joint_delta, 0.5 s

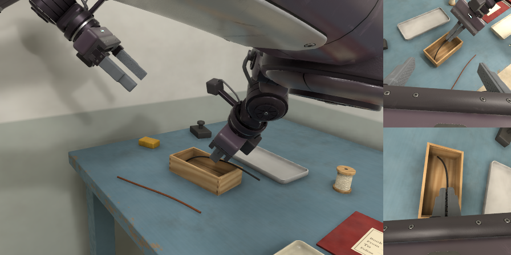R joints 77 0 -93 48 -46 14 -154, 603 165 65, 9 63 -77, 90 29 34, 2. L joints -5 54 28 126 -80 -7 -107, 469 283 221, 59 -46 -67, -61 -79 0, 110. Torso joints 736. Camera 170 -306 345, 57 75 -33, 80 -59 5

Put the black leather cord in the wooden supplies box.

R447468541535575322641498 L501500499500500500500500
